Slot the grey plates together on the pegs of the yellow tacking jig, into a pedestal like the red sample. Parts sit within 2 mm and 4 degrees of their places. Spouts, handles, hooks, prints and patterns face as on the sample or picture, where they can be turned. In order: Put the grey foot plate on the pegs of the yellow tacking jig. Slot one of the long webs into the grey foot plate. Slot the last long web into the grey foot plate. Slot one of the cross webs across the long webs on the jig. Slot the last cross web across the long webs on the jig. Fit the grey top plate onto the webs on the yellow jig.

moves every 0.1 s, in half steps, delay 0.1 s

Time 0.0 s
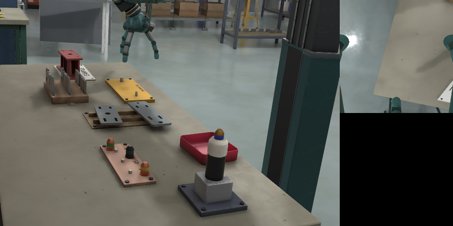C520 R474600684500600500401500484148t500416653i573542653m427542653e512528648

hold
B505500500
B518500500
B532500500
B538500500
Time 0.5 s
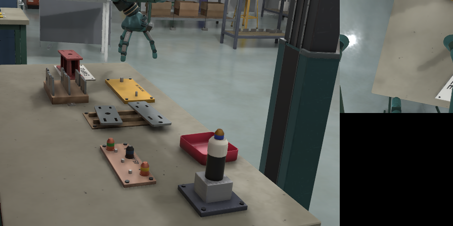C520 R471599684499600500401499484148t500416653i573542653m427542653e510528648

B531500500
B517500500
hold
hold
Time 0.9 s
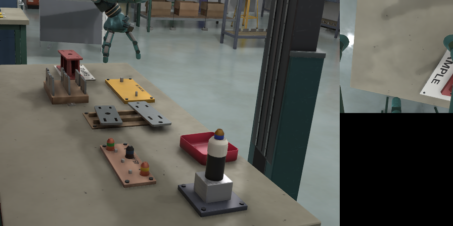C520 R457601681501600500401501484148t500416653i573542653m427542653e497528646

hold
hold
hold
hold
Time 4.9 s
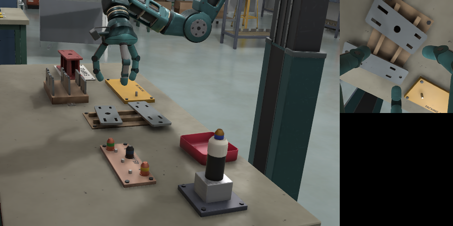C520 R475589558505599488465513593088t500448653i545526653m455526653e523555600

R589514467498494500500
R577516477500490500500
R555518488500490498500
R533518498500490498500
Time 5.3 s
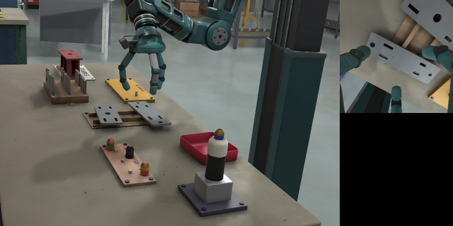C520 R493592552505599488461513591088t500448653i545526653m455526653e538561602

R514512500
R504506501
hold
hold
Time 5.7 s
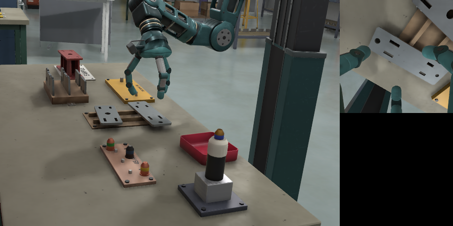C520 R496594552506599488458514590088t500448653i545526653m455526653e541561602

R502510502
R503522505
R503534505500498500500
R502540502
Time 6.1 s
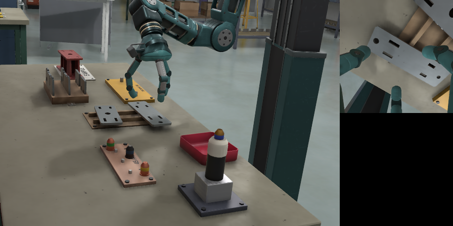C520 R496598553506599488458514590088t500448653i545526653m455526653e542562603

R502536502
R500528500
R500514500
R500504500
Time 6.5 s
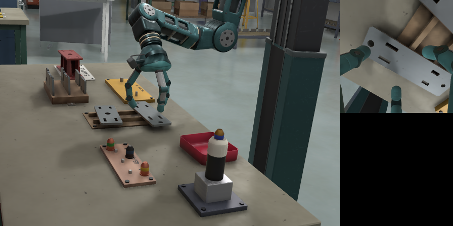C520 R496604553506599488457514589088t500448653i545526653m455526653e544562604

hold
hold
R502512500t500505500i495497500m505497500
R502522500t500511500i490494500m510494500
R502524500498500500500t500512500i490494500m510494500
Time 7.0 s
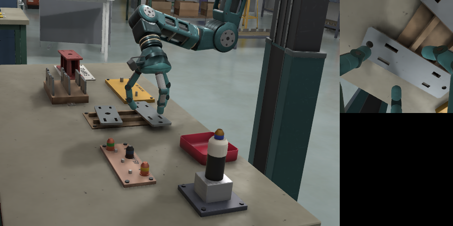C520 R497606553506599488457514589083t500450653i543525653m457525653e544562604

R500518500t500512500i490494500m511494500
R500512500t500513500i489494500m511494500
R500506500502500502500t500513500i489494500m511494500
R500504498509500506500t500502499i496498499m505497499
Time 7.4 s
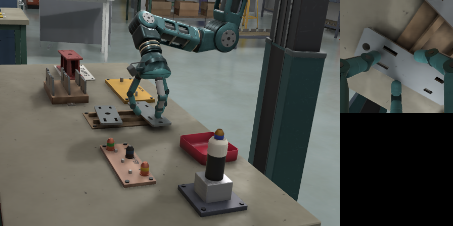C520 R497609553506599487457514589055t500469653i533519653m467519654e545562604

R501506496515500507500t500500498i493496497m508495497
R501506496513500506500t500506498i487493497m514492496
Rt500509498i486492497m514492496
R500504498500500500500i485492496m515491496
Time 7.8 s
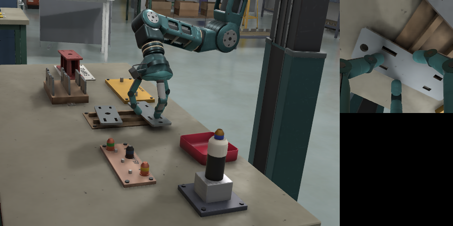C520 R497609553502600495457505590051t500472651i532519653m468518653e545562604

Rt500504499i484491495m516491495
Rt500503499i483490495m518490495
Rt500503499i482490494m519489494
Rt500503498i481489493m520489493
Rt500503499i480488493m521488493
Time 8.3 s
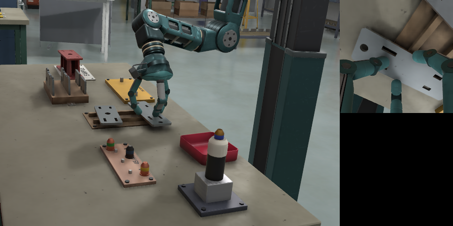C520 R497609553502600495457505590045t500481649i532518653m468518653e545562604

Rt500503499i479488492m522487492
Rt500503499i478487491m523487491
Ri477486491m524486491
Rt500502499i475486490m525485490
Rt500503499i474485490m526485489
Rt500503499i473485489m527484489
Rt500503499i472484488m528484488
Rt500502499i471483487m529483487
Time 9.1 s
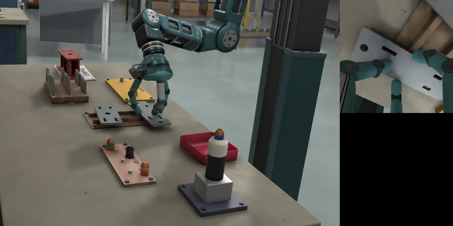C520 R497609553502600495457505590041t500486647i532518653m468518653e545562603

Rt500502498i470483486m531482486
Rt500502498i469482485m532482485
Rt500503499i468482485
Rt500502499i467481484m533481483
Rt500502499i466481483m534480483
Rt500502499i465480482m535480482
Rt500502499i464479481m536479481
R492492497t500502499m537479480
R483474495
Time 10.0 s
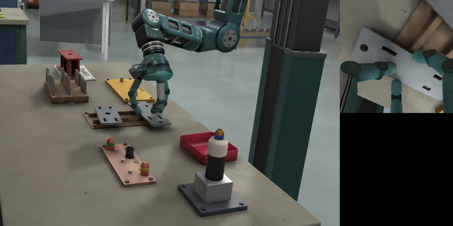C520 R497609553502600495457505590038t500491644i532518653m469518653e545562603

R450464487500488500500
R416468481500470500500i464479481m536479481
R395478475500454498500t500499501i465480482m535480482
R389484474500446498500
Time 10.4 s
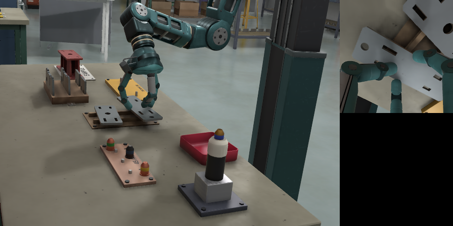C520 R487604551503600495448505585037t500493643i532519653m469518653e534559598

R399488476500446500500t500498501i466480483m534480482
R412492482500450502500i467481484m533481483
R425492489500452502500t500498501m532482484
R433488502499448506500i468481484
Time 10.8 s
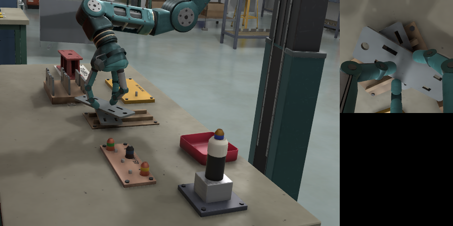C520 R466603546506600496420507560038t500491644i532519654m469518654e508544587

R437486513498444512500
R443484522499440516500
R446482527499440518500
R448478529500440520500
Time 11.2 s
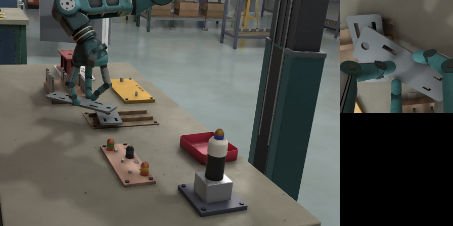C520 R452601548500600497403501524039t500490645i532519654m469518654e493526581

R444472529500442520500
R442468528500442520500
R444466531503442519500
R453472538505440515500
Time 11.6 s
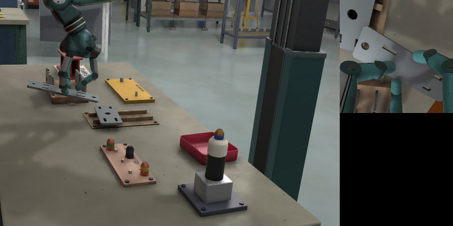C520 R440596554488599494403487482039t500490645i532519654m469518654e488518580

R460474544508440510500
R474482554512440502500
R483484562515442497500
R491486572518442491500
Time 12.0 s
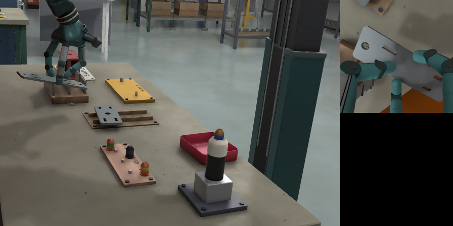C520 R432591563485599493421484441039t500490645i532519654m469518654e486515581

R496484581519442485500
R502494590517444483500
R507502595515444484500
R519508589510450490500
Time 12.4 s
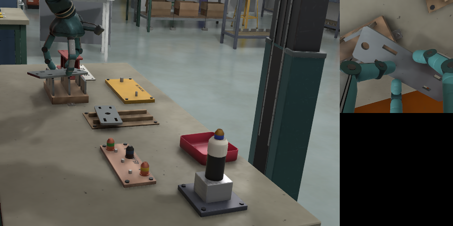C520 R431589580497600501451499413039t500490645i532519654m469518654e485517585

R528504580505456493500m531482484
R542504574503458496500
R557500569502460498500
R570500565502462500500
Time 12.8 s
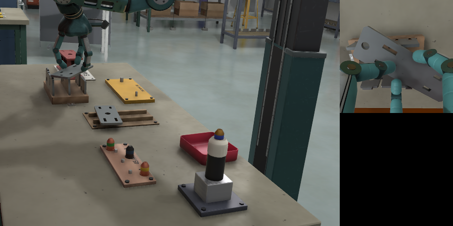C520 R436591598502600506483506402039t500490645i532519654m469518654e496536594

R582504561502462500500
R591514561502462502500
R593524557500458502500
R589530557500456502500
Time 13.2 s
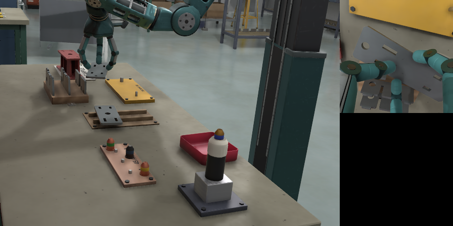C520 R453593611500600508511508401039t500490645i532519654m469518654e518553602

R574532552500462502500
R559532545500472500500
R539528533
R522524522500498500500
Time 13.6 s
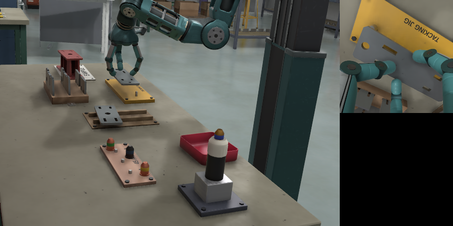C520 R469600623497600507537508408039t500490645i532519654m469518654e541562609

R508512510
hold
R500496500
hold
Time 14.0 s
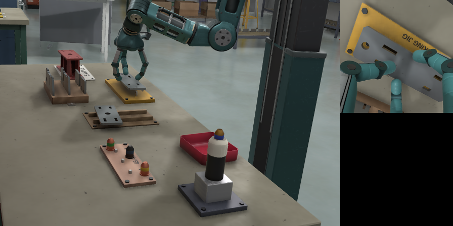C520 R472604626497600508538508408039t500490645i532519654m469518654e545562610

R500498500
R498502498500500500500
R498506498502500500500
R498508500
R502508500
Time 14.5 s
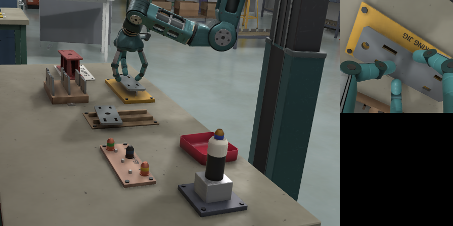C520 R472605625497600508538509408039t500490645i532519654m469518654e545562609

R502506500
R502508500
R500510500
R498508500
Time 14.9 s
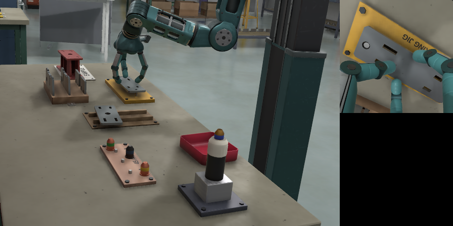C520 R472607625497600509538509408039t500490645i532519654m469518654e545562609

R498506500
R498506500
R498510500
R498510500
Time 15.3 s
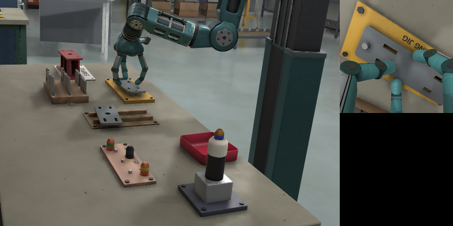C520 R472608625497600509539509408039t500490645i532519654m469518654e546562609

hold
hold
R498498500i468482485
Rt500492503i476486490m523487490
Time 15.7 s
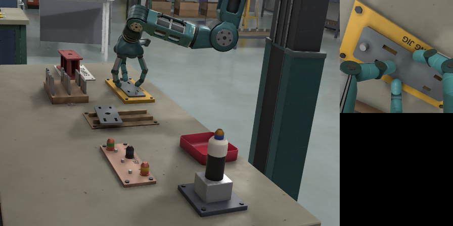C520 R472610625497600509539509408039t500490645i532519654m469518653e546562609

R498496500t500477507i493496497m506497497
R498494500t500469507i504503499m494504499
R498484500t500475504i506504499m492505499
R500478500t500486501i507504499m490506499
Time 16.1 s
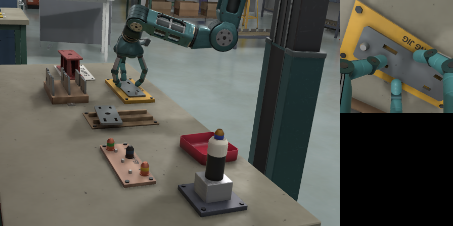C520 R472609625497600509539509408053t500470651i533519653m469518653e546562609

R502484498i504502500m495503500
hold
hold
hold
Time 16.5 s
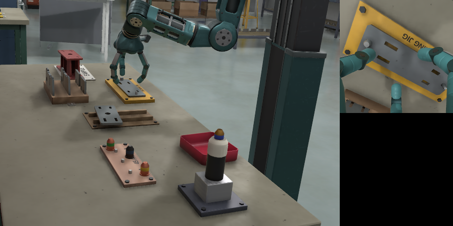C520 R472606625497600509538509408073t500456652i539523653m461523652e545562609

R489484496500496500500t500505500i495497500m505497500
R474470487498492500500t500511500i490494500m509495500
R450464473496486499500t500512500i489494500m510494500
R430468461496478497500t500512500i489494500m510494500
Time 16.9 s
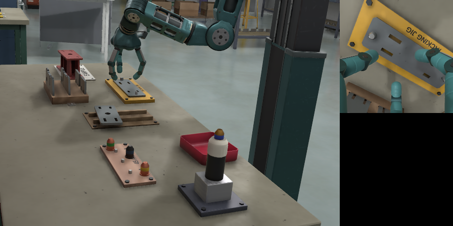C520 R467601623496600507543508410055t500465652i531518653m468518652e540561609

R417472455496472497500t500512500i489494500m510494500
R413478454496470497500t500507500i493496500
R413480454494470497500t500506498i491495496m509495497
R413482452494470497500t500501500i498499500m502499500
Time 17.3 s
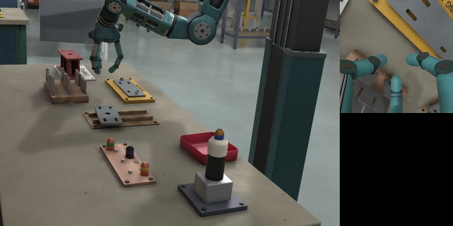C520 R451597614498600504559505420034t500475652i522513653m477513652e528558606

R415486454494470499500t500502500i497498499m503498499
R417488455496472499500t500510496i487493494m513493494
R426490460496476499500t500500501i500500501m500500501
R439494467498482500500t500504499i496497499m504498499
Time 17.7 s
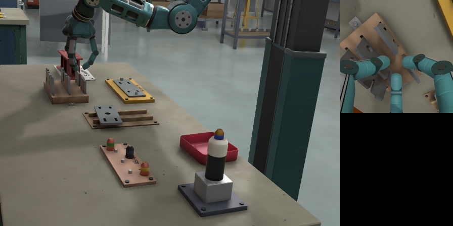C520 R431594603500600501576501435015t500482650i513507649m486508649e509548602

R458504476498490500500t500509497i490494495m510494495
R474508485t500497501i504502502m497502502
R489506494
hold
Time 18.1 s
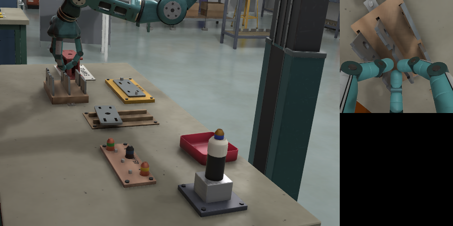C520 R425595600500600500579500439019t500481651i514508651m485509651e503544601

hold
hold
R500516500t500502500i498499500m502499500
R500528498t500505500i496497500m504498500
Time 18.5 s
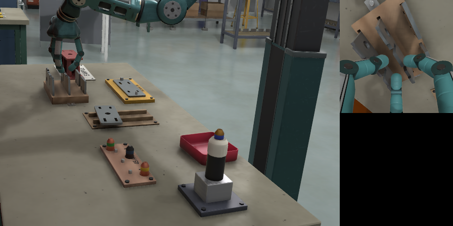C520 R425595600500600500579500438027t500477652i519511652m481511652e504544601

R500530498
R500522500t500504500i496497500m504497500
R500514500t500504500i495497500m504497500
R500508500t500504500m504497500
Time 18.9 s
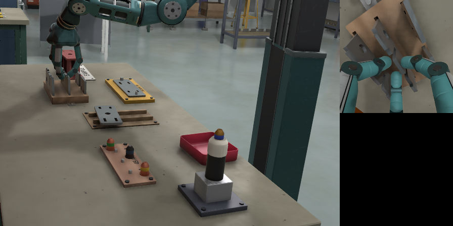C520 R425601600500600500579500438016t500483652i514508653m486508653e504544601

Rt500504500i495497500m505497500
Rt500505500i499500500m505497500
Rt500505500m500500499
Rt500505500
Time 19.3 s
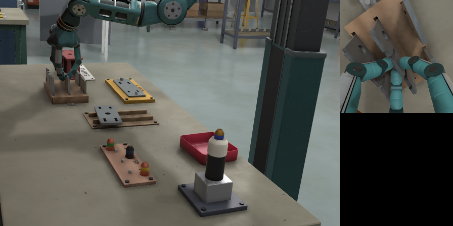C520 R425601599500600500579500438009t500488653i513507654m490506653e504544601

Rt500505500
Rt500506500
Rt500504497i492496496m504497498
Rt500511493i482490490m515492492
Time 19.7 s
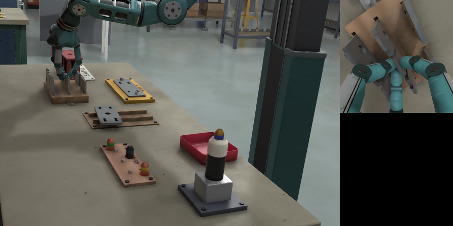C520 R425601599500600500579500438008t500492654i513508654m488507652e504544601

R500496500t500518487i473485481m523487484
R500474500t500520487i472484479m521488484
R502448500m520488485
R517424507t500518488
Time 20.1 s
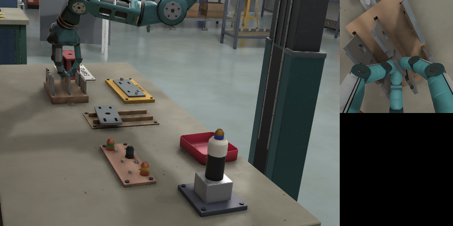C520 R425598599500600500579500438001t500494651i512507653m494503649e504544601

R540414517502500498500
R568434528503500496500
R591464537501500496500
R604494543501500494500
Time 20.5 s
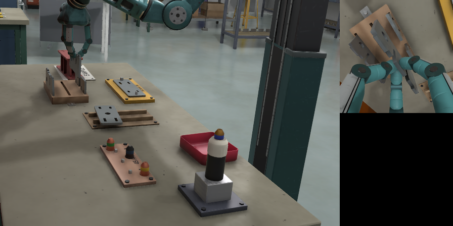C520 R438584605501600501579500438001t500494651i512507653m494503649e512550603

R602510543
R600524542501500494500
R597534540
R583536533501500496500
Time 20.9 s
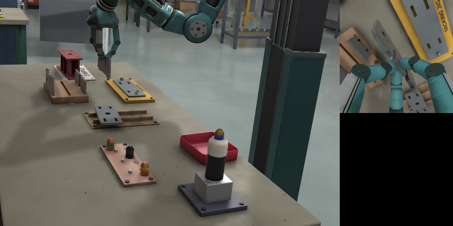C520 R459588613504600501579498438001t500494651i512507653m494503649e530559608

R568536528
R545532518502500498500
R527528511
R509514504
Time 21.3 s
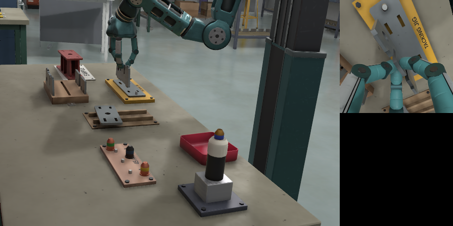C520 R469595617504600502579498438001t500494651i512507653m494503649e540562609

R502504500500500498500
hold
R500498500
hold
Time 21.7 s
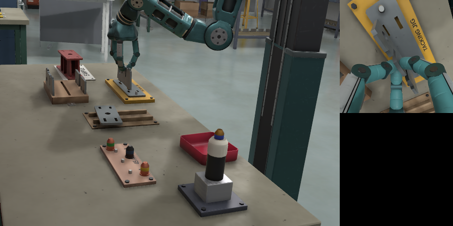C520 R470596618505600502579497439001t500494651i512507653m494503649e542562609

R502502502498500500500
R502508502496500499500
R502510502
R500510500
R500508500
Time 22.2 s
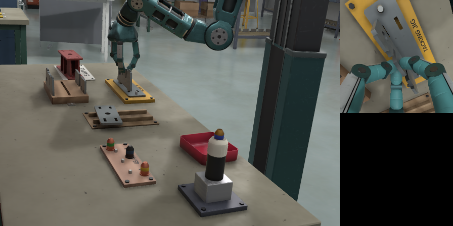C520 R470598618506600500579496439001t500494651i512507653m494503649e543562610

R500506500
R500504500
hold
hold
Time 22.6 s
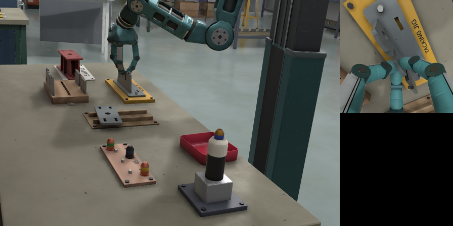C520 R470599618506600500579496439001t500494651i512507653m494503649e543562610

Rt500515490i475486482m517490487
Rt500503496i487493491m505497495
R502498500t500489501i502501498m492505502
R502494500t500484502i507504500m487508504
R502476500t500484502i508505500m485508504
R496460497t500491501
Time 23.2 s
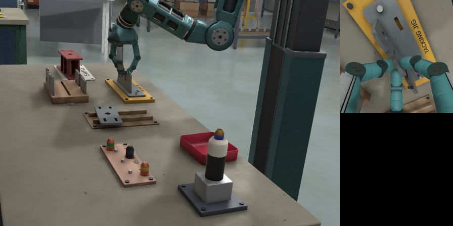C520 R470599618506600500579496439018t500482652i515509652m486508651e543562610

R470460486t500498500i503502500m496502500
R441472475500500502500
R419484467i499500500m501499500
R407492463500500502500t500501500
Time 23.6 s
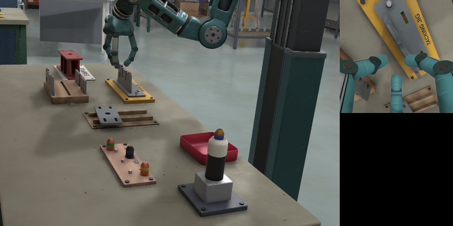C520 R462591615505600500579496439030t500477652i520512652m480512652e531559608

R403494460499500504500
R403496460
R405498461499500504500
R405502461499500504500
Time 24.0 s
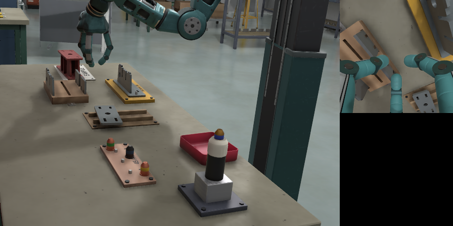C520 R442590607504600500579497439028t500478652i519511652m481511652e514551604

R405504461501500506500
R409506461
R419508465499500504500
R432510474
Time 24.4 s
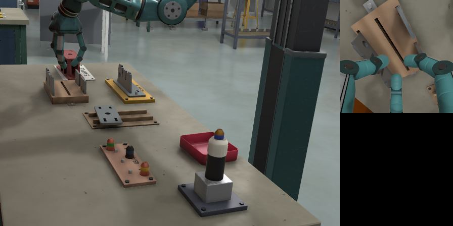C520 R425591599502600501579499439028t500478652i519511652m481511652e502542600

R454516484
R475518490
R492514497
R498504500
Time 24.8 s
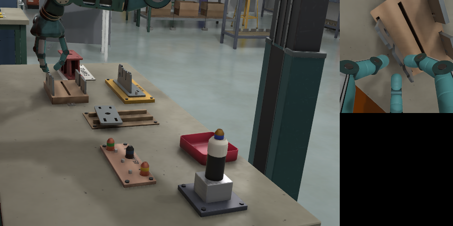C520 R414595595501600500579499439028t500478652i519511652m481511652e492531597

hold
hold
R502514500500500502500t500505500i496498500m504498500
R502528498
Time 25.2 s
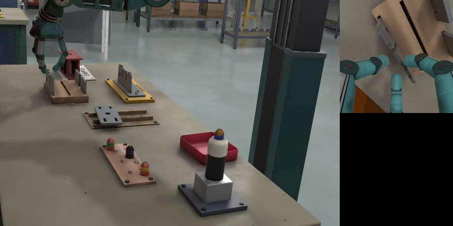C520 R414595595500600500579500439028t500478652i519511652m481511652e492532597

R502532498t500505500m504498500
R500522500t500505500i496498500m504497500
R500514500t500505500i496498500m504498500
Rt500505500i496498500m504497500
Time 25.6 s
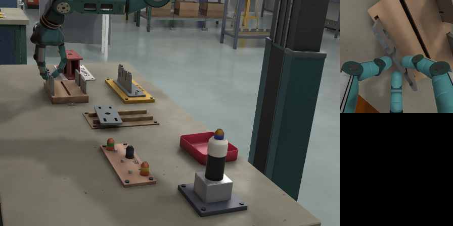C520 R414601595500600500579500439016t500485652i515509652m485508653e492531597

R500502500t500505500i496498500m505497500
Rt500505500i496498500
Rt500505500i501500500m505497500
Rt500506500m505497500
